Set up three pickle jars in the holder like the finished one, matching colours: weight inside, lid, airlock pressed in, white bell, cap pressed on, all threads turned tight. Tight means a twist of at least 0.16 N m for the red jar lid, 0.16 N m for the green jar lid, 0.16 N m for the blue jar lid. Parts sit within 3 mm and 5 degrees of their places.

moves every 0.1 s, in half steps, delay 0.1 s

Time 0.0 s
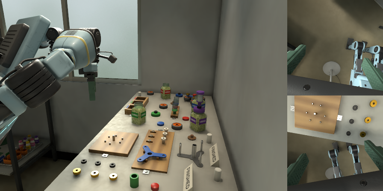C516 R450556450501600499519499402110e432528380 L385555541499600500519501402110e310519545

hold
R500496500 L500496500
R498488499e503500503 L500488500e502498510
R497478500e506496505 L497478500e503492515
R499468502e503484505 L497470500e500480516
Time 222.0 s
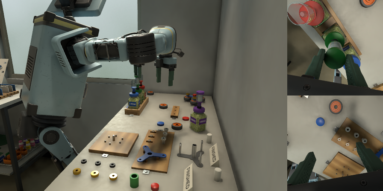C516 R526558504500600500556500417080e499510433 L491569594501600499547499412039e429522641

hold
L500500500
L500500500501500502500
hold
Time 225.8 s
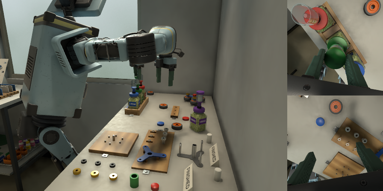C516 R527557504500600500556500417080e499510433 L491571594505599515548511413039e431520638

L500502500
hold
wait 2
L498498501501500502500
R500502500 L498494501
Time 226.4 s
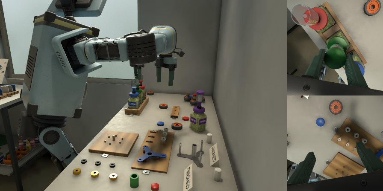C516 R526557504500600500556500417080e499510433 L491571594505599515548511413039e431520638

hold
hold
hold
hold
R503502497500502500464 L500498500500500500513
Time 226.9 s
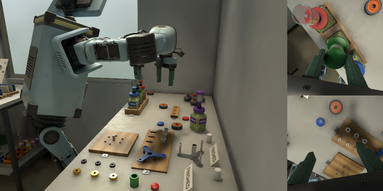C516 R527557504500600500556500417080e499510432 L491570594504599515548512413039e432520638

R520514488500510500500
R537528475500520500500 L500498500
R558542461500530500500 L497482503
R576552450500536500500 L490460509
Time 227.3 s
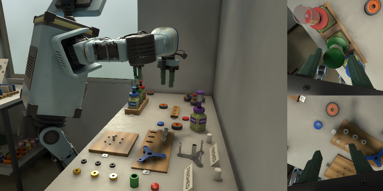C516 R532561501500600500547500412044e498512431 L491569594504599515548512413052e431519638

R583558446500542500500 L466456534500498500500e471472537
R583558446498544499500 L438466562500498500528e443460565
R583560448498542499500 L419476584496496501500e417470585
R581564447499542498500 L409486591490496503500e401492587
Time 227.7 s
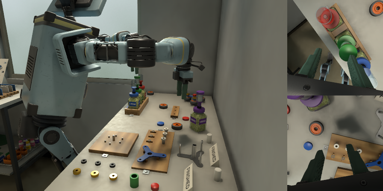C516 R548572491499600500521500402044e498514432 L484561601504599516548512413057e425513645

R578572450499540498500 L405494594488496503500e390506584
R572576453499536498500 L405498592490496503500e383508573
R558582463499528498500 L405502592491496505500e379512560
R543576474499520498500 L407500594491496505500e372510549
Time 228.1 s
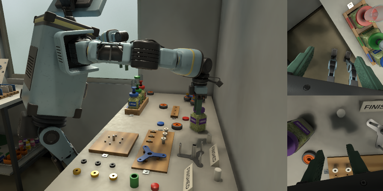C516 R566590479499600500488500401044e504518439 L461559624503600508551505414080e395514667

R523566485499512498500 L405504594490496503500e369510538
R509550495499506498500 L403506595490496503500e366510526
R504522499 L405504594e371506514
L407504594498496501500e376502503
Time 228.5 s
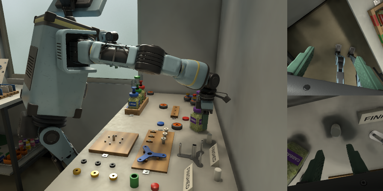C516 R571602476500600500481500402044e506522443 L443560642501600501553501416080e373515672

L411506591e388504493
R501498502 L419500584501498502500e403500487
L435504565501498502500
L454502546
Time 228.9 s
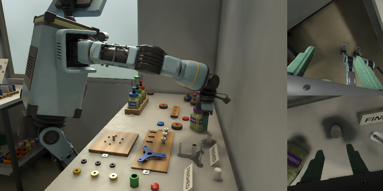C516 R571602476500600500481500402044e506522443 L422561663500600500555500417080e344516670

L479502522500498500500
L496500507
hold
hold
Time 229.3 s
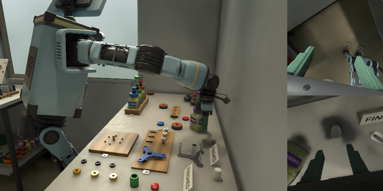C516 R571603476500600500481500402044e506522443 L418561668500600500556500417080e341516669

R520516488
R538532479
R533540483 L500500500
R516538491
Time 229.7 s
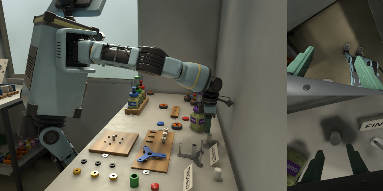C516 R575606474500600500481500402044e508524447 L418561668500600500556500417080e341516670

R503524497
hold
hold
R502500499500500500473
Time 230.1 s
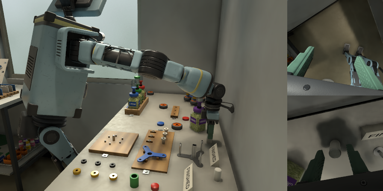C516 R577611473500600500481500402044e509527450 L418561668500600500556500417080e341516669

hold
R500500500
hold
hold
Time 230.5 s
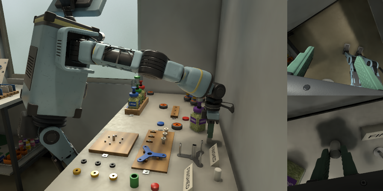C516 R577611473500600500481500402022e509527450 L418561668500600500556500417080e341516669

hold
R500470500
R500436500
R501404502
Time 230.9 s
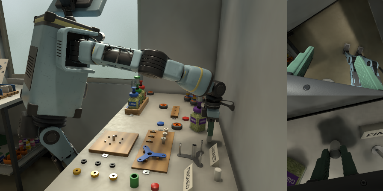C516 R577605473500600500481500402022e508524447 L418561668500600500556500417080e341516669

R499384502e489454474
R499370504e490448480
R495372512
R480384534501496502500
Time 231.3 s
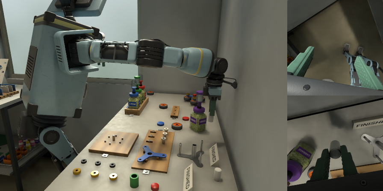C516 R577581473500600500481500402022e506516443 L418561668500600500556500417080e341516669

R467398561501492502500
R454416583500492500500
R446432598500490500500
R442448605501488502500
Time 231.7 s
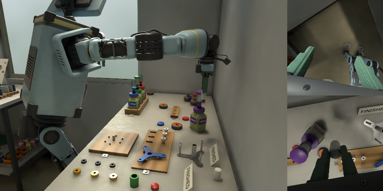C516 R567558490501600500487500401022e506509443 L418561668500600500556500417080e341516669

R437460612501488502500e515476533
R436470615501490502500e517474541
R437474612501490502500e519478549 L500500500
R436478615501488502500e519480555
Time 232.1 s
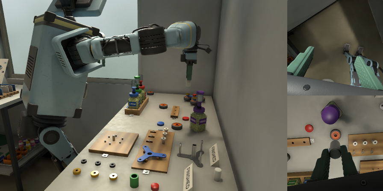C516 R553551515500600500495500400022e509504451 L418561668500600500556500417080e341516669

R436484615500488500500e519478563
R436488615502488499500
R436490615502488501500
R434492615501488502500
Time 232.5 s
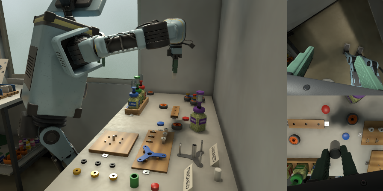C516 R539548540500600500505500400022e514500467 L418561668500600500556500417080e341516669

R434492615500488500500
R436494615500488500500e504484598
R436496617500488500500e497484602
R438498614502488499500e490484606
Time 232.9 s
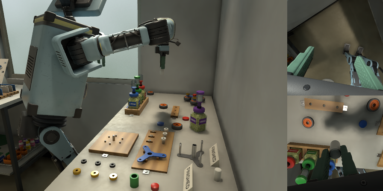C516 R525546565500600499514499401022e515496489 L418561668500600500556500417080e341516669

R436500615502488499500
R436498615502488499500
R434504615500488500500
R436506615500488500500
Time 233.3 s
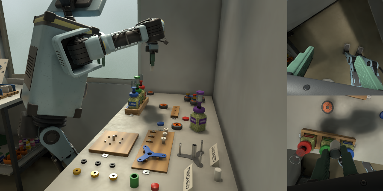C516 R510547590500600499522499403022e509496513 L418561668500600500556500417080e341516669

R436512615502488499500
R442518605502490499500
R449526593502490499500
R466532565502492499500
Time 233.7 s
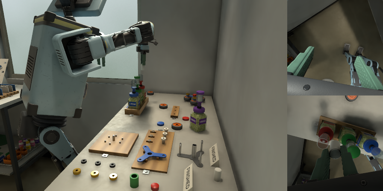C516 R497551613499600499531500405022e497500536 L418561668500600500556500417080e341516669

R481534536
R494522514
hold
R502500499
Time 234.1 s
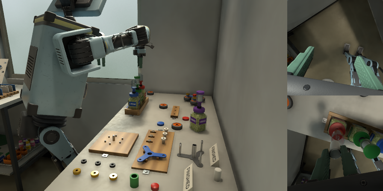C516 R494555618500600500532500405022e493502541 L418561668500600500556500417080e341516669

hold
R502502499
R507508494499500498500
R509516489499500496500
R506524492
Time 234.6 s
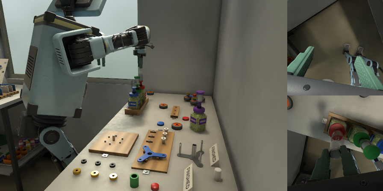C516 R495556618501600500532500405022e494503540 L418561668500600500556500417080e341516669

R501528498
R500530500
R500530500
R499528498e502510501
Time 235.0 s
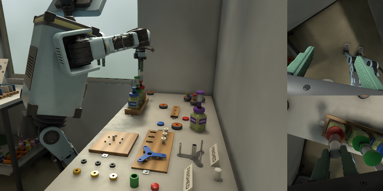C516 R496563617501600500532499405022e495506540 L418561668500600500556500417080e341516669

R499524498500500500510e501504502
R500514500500500500509
hold
hold
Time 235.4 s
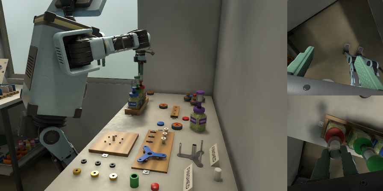C516 R496567617501600500532499405022e495507540 L418561668500600500556500417080e341516669

hold
hold
hold
hold
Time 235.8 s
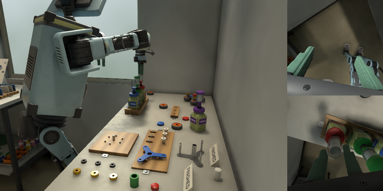C516 R496567617501600500532499405031e495507540 L418561668500600500556500417080e341516669

hold
hold
hold
R508482490
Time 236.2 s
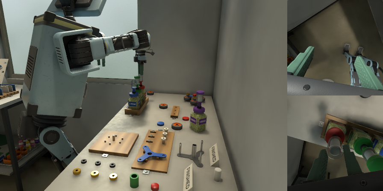C516 R496567617501600500532499405031e495507540 L418561668500600500556500417080e341516669

R518466476500500500527
R542476449500502500500
R560502424
R575524409500504500500
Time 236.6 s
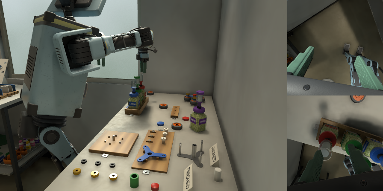C516 R504563607502600500531499405058e503504530 L417561668500600500556500417080e341516669

R578540404501504502500
R574552405
R574556405498502501500
R572558408498504501500
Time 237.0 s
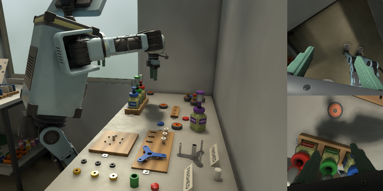C516 R521573586501600500529499404058e513509510 L418561668500600500556500417080e341516669

R573560410e521522424
R572562408501502502500
R571560410500504500500
R572562408500504500500
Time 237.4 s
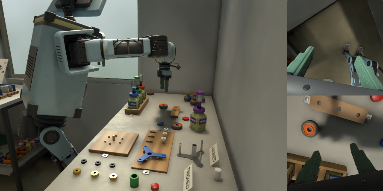C516 R537586566500600500527500404058e517515493 L418561668500600500556500417080e341516669

R571560410500502500500
R570558413500502500500
R565554420499504498500
R551542436
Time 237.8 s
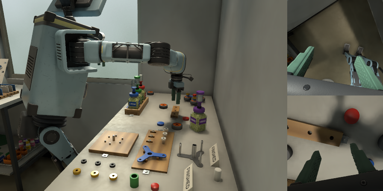C516 R552599547500600500525500403058e517522482 L418561668500600500556500417080e341516669

R534528458
R517512479
R505504495
hold
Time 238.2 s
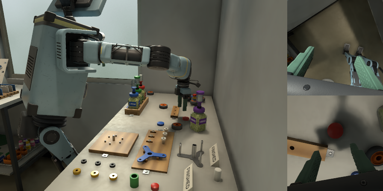C516 R556603541500600500524500403058e517524479 L418561668500600500556500417080e341516669

hold
R513524501
R525546499
R527558499e497530534
R527558499e495530535
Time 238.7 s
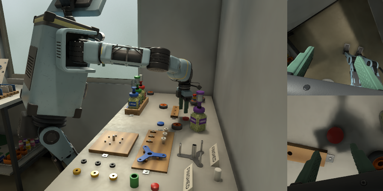C516 R560610541500600500524500403058e516529484 L418561668500600500556500417080e341516669

R516550500
R504538501
R502518501
R500506500
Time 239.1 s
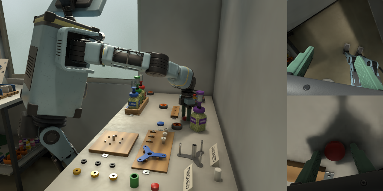C516 R563619541500600500524500403058e515534489 L418561668500600500556500417080e341516669

hold
R500500500500500500470
hold
R500500500
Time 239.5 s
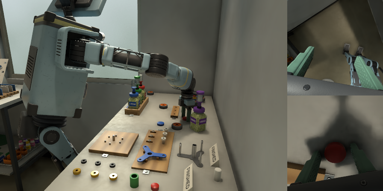C516 R563620541500600500524500403045e515534489 L418561668500600500556500417080e341516669

hold
hold
hold
R497470503
R492438508
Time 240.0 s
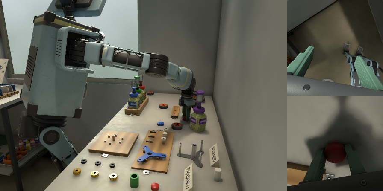C516 R562619541500600500524500403038e516532488 L418561668500600500556500417080e341516669

R480410524500498500500
R464400541501496502500
R452398559501494502500
R440410570501494502500
